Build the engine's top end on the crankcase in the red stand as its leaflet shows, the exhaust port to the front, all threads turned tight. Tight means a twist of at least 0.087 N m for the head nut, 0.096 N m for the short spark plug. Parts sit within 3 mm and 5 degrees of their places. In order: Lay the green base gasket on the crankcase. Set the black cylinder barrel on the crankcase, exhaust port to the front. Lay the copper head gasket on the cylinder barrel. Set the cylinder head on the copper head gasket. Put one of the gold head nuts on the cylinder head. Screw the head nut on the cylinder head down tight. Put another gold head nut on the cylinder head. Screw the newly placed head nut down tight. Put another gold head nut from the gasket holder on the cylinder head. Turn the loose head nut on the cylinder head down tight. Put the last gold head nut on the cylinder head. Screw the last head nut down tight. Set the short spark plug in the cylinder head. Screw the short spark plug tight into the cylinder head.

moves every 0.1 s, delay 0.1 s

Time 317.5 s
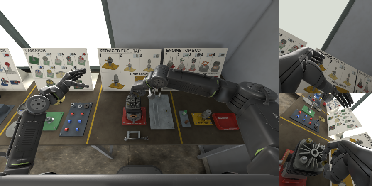C553 R498623337500600500409500541000t507534590i521547592m506537559r492534553l483534548e588575299 L436595343590522538535517408081t513510603i518411604m503411605r489410602l476412586e404614234 E500553

Rt508506496i496494496
Rt508507496
hold
Rt506508496
hold
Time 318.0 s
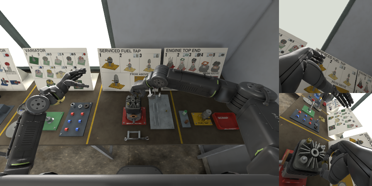C553 R498623337500600500409500541000t513532591i517549592m506537559r492534553l483534548e588576299 L436595343590522538535517408081t513510603i518411604m503411605r489410602l476412586e404614234 E500553

Rt502498499i498502499
Rt501495499i498505499
hold
Rt496497500i502503500
Rt492500500i507499500
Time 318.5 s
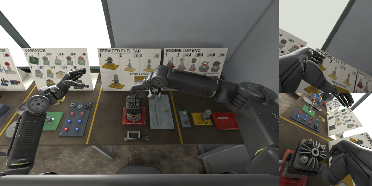C553 R498624337500600500409500541005t516528590i515553591m506537559r492534553l483534548e588576299 L436595343590522538535517408081t513510603i518411604m503411605r489410602l476412586e404614234 E500553

Rt489504500i509496500
Rt492505500i506495500
Rt498506500i502495500
Rt504508499i497493498
Rt508509498i495491497
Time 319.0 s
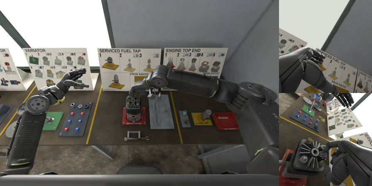C553 R498623337500600500409500541000t505531590i524549591m506537559r492534553l483534548e588576299 L436595343590522538535517408081t513510603i518411604m503411605r489410602l476412586e404614234 E500553

Rt507506498
Ri496494497
Rt507505497
hold
Rt508506496i496494496
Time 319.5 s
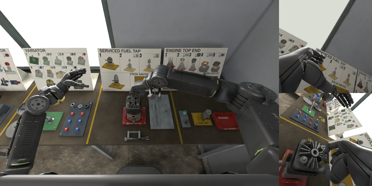C553 R498623337500600500409500541000t508534591i521547592m506537559r492534553l483534548e588576299 L436595343590522538535517408081t513510603i518411604m503411605r489410602l476412586e404614234 E500553

hold
Rt508507495
hold
hold
Rt501499499i498501499
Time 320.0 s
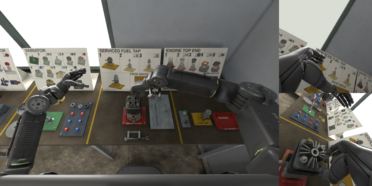C553 R498623337500600500409500541000t514531591i517549592m506537559r492534553l483534548e588576299 L436595343590522538535517408081t513510603i518411604m503411605r489410602l476412586e404614234 E500553

Rt501496499i498504499
Rt501495499i498505499
Rt499497500i501503500
Rt494499500i505501500
Rt490503500i508497500
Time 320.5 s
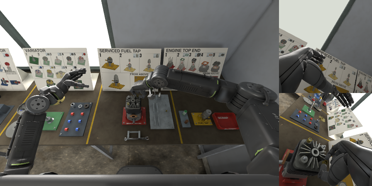C553 R498623337500600500409500541006t515527590i516554591m506537559r492534553l483534548e588576299 L436595343590522538535517408081t513510603i518411604m503411605r489410602l476412586e404614234 E500553

Rt490505500i508496500
Rt495505500i504495500
Rt502507499i499493498
Rt507509498i495491497
Rt508508498i495492497
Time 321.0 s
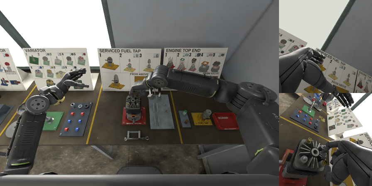C553 R498623337500600500409500541000t506534589i523547591m506537559r492534553l483534548e588576299 L436595343590522538535517408081t513510603i518411604m503411605r489410602l476412586e404614234 E500553

Rt507505498i496494497
hold
Rt507505497i496494496
Rt508505496i496494496
Rt508506496i496494496
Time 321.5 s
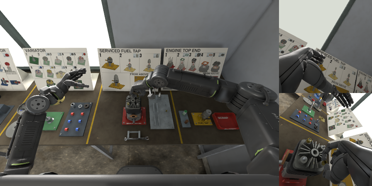C553 R498623337500600500409500541000t508533591i522547592m506537559r492534553l483534548e588576299 L436595343590522538535517408081t513510603i518411604m503411605r489410602l476412586e404614234 E500553

hold
Rt506508496i497493496
hold
hold
Rt501498499i500502499
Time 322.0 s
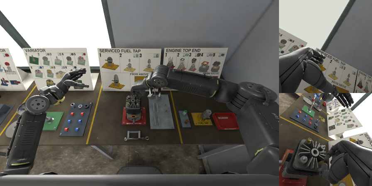C553 R498623337500600500409500541000t514531591i515549592m506537559r492534553l483534548e588576299 L436595343590522538535517408081t513510603i518411604m503411605r489410602l476412586e404614234 E500553

Rt501495499i499505499
Rt500495500i500505500
Rt496497500i504502500
Rt492501500i508499500
Rt490504500i509496500
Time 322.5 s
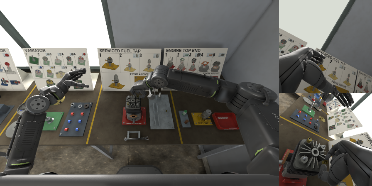C553 R498623337500600500409500541007t513527590i517554591m506537559r492534553l483534548e588576299 L436595343590522538535517408081t513510603i518411604m503411605r489410602l476412586e404614234 E500553

Rt493506500i505495500
Rt499507499i501494499
Rt505508498i496492497
Rt507509497i494491496
Rt507505499i496494498
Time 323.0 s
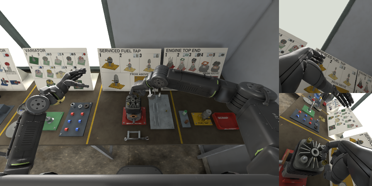C553 R498623337500600500409500541000t507534590i523547590m506537559r492534553l483534548e588576299 L436595343590522538535517408081t513510603i518411604m503411605r489410602l476412586e404614234 E500553

Rt507505498
Ri497494496
Rt507505496
Rt507506496i496494496
Rt507507495
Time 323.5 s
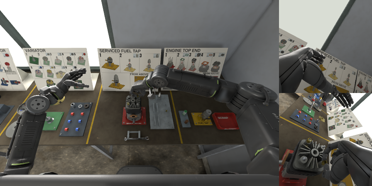C553 R498623337500600500409500541000t509533591i520548592m506537559r492534553l483534548e588576299 L436595343590522538535517408081t513510603i518411604m503411605r489410602l476412586e404614234 E500553

Rt506507495
Rt506508495i499493496
hold
Rt502499500i498501500
Rt501496500i498504500
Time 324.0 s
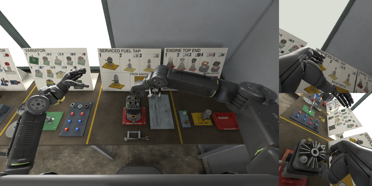C553 R498623337500600500409500541000t514531590i517549592m506537559r492534553l483534548e588576299 L436595343590522538535517408081t513510603i518411604m503411605r489410602l476412586e404614234 E500553

Rt500495500i498505500
Rt498497499i502503499
Rt493499499i506500499
Rt490503500i509497500
Rt491505500i507496500
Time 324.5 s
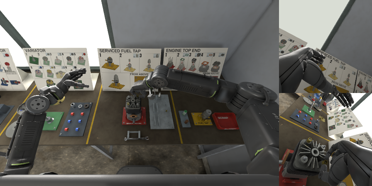C553 R498624337500600500409500541006t511527590i519554591m506537559r492534553l483534548e588576299 L436595343590522538535517408081t513510603i518411604m503411605r489410602l476412586e404614234 E500553

Rt497506500i503495500
Rt503507499i498493498
Rt507509498i495491497
Rt507506498i495493497
Rt507505498
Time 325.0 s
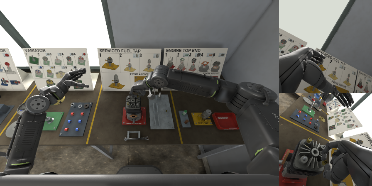C553 R498623337500600500409500541000t507535590i522546591m506537559r492534553l483534548e588576299 L436595343590522538535517408081t513510603i518411604m503411605r489410602l476412586e404614234 E500553

hold
Rt507505497i497494496
Rt507506496
Rt507507495i496494495
Rt507507495
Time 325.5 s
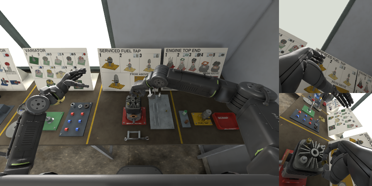C553 R498623337500600500409500541000t511532591i520548592m506537559r492534553l483534548e588576299 L436595343590522538535517408081t513510603i518411604m503411605r489410602l476412586e404614234 E500553

Ri497493496
hold
Rt502500500i499500500
Rt501497500i500503500
Rt501495500i499505500
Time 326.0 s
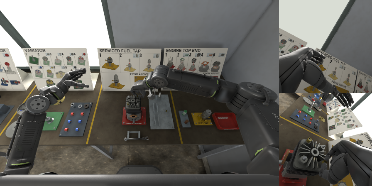C553 R498623337500600500409500541001t515531591i515550592m506537559r492534553l483534548e588576299 L436595343590522538535517408081t513510603i518411604m503411605r489410602l476412586e404614233 E500553

Rt499496499i501504499
Rt495498500i505501500
Rt491502500i509498500
Rt490505500i508496500
Rt494506500i504495500
